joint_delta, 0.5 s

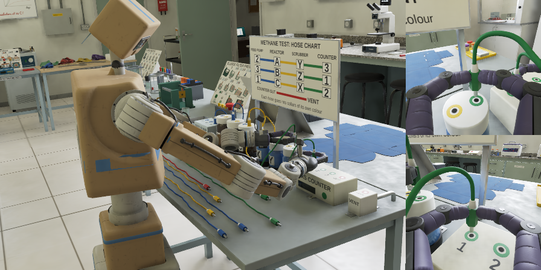R joints 56 20 -86 61 24 4 155, 647 -60 121, 78 62 0, 62 -78 0, 8, tips 0 -13 130, 0 11 131. L joints 53 15 -84 78 37 -27 139, 626 32 159, 93 -37 0, -37 -93 0, 7, tips 0 13 130, 0 -10 131. Torso joints 445. Base. Camera -122 -1327 629, 27 92 -28, 95 -30 -7

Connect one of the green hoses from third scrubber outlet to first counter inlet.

R463481568470466537450492t500517488i500473479 L488492495479509518502493t500481487i500527479
